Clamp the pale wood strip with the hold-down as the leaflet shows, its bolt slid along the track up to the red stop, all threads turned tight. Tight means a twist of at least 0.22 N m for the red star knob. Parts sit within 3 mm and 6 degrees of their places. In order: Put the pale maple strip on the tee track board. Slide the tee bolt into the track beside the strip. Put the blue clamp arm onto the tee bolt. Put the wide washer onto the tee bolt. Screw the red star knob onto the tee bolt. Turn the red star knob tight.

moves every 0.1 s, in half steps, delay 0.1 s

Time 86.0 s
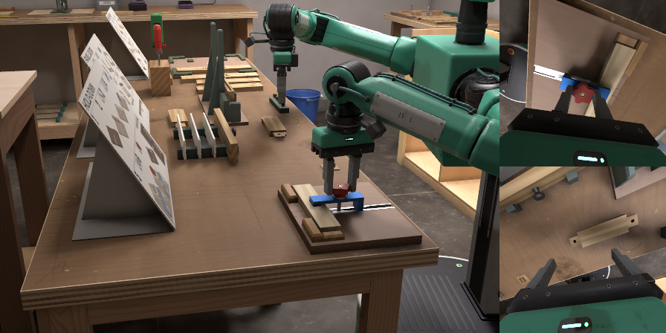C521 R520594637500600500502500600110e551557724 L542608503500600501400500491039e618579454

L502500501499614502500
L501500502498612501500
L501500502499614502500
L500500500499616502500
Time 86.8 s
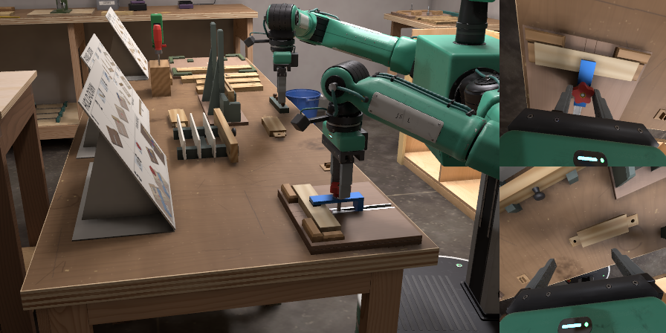C521 R520594637500600500502500600110e551557724 L542608503501600500493500600039e617579455

L501500502501614502500
L501500502500614500500e496500499
L501500502500614500500
L501500502499614502500
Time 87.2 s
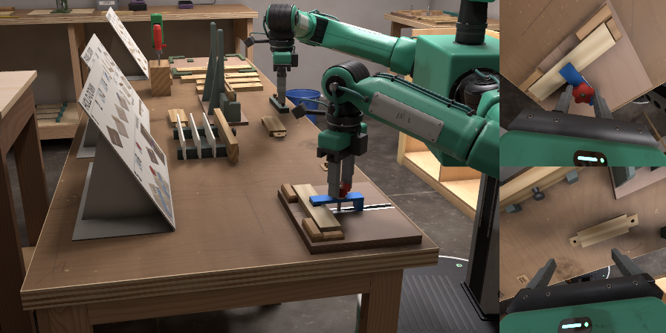C521 R520594637500600500502500600110e551557724 L542608503501600500578500563039e618579454

L501500502499612502500
L501500502499612502500
L501500502499614502500
L501500502499614502500
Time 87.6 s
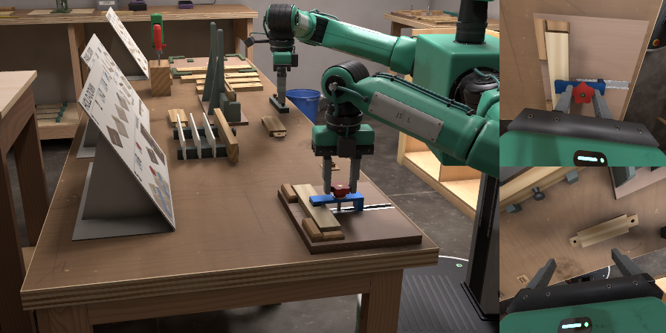C521 R520594637500600500502500600110e551557724 L542609503501600500599499484039e617579455

L501500502501614502500
L501500502501614502500
L501500502501614502500
L501500502501606502500
